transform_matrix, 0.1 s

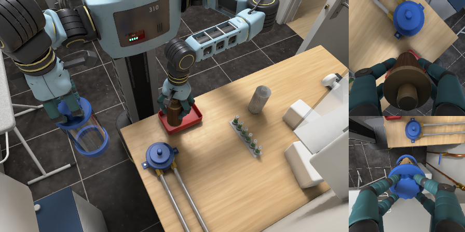R 430 -305 394, 0 0 -100, 100 -7 0, 23, tips 19 -19 130, 19 20 131, -19 22 130, -19 -20 130. L 401 -31 146, 11 -12 -99, -76 -65 -1, 37, tips 19 26 131, 19 -27 131, -19 -26 131, -19 27 131. Base. Camera 786 -240 830, -45 25 -86, 47 88 1
right matrix: 0.065 0.998 -0.003 0.430 0.998 -0.065 0.003 -0.305 0.003 -0.003 -1.000 0.394; gripper: 0.023; thumb: 0.019 -0.019 0.130; index: 0.019 0.020 0.131; middle: -0.019 0.022 0.130; ring: -0.019 -0.020 0.130
left matrix: 0.636 -0.764 0.106 0.401 -0.755 -0.645 -0.116 -0.031 0.157 -0.006 -0.988 0.146; gripper: 0.037; thumb: 0.019 0.026 0.131; index: 0.019 -0.027 0.131; middle: -0.019 -0.026 0.131; ring: -0.019 0.027 0.131
base: 0.000 0.000 0.000

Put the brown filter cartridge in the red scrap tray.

right matrix: 0.065 0.998 -0.002 0.430 0.998 -0.065 0.002 -0.305 0.002 -0.002 -1.000 0.395; gripper: 0.008; thumb: 0.017 0.004 0.120; index: 0.021 -0.018 0.108; middle: -0.017 -0.016 0.109; ring: -0.017 0.017 0.107
left matrix: 0.653 -0.753 0.086 0.372 -0.746 -0.658 -0.100 0.005 0.132 0.001 -0.991 0.134; gripper: 0.022; thumb: 0.019 0.018 0.129; index: 0.019 -0.012 0.127; middle: -0.019 -0.012 0.127; ring: -0.019 0.012 0.127
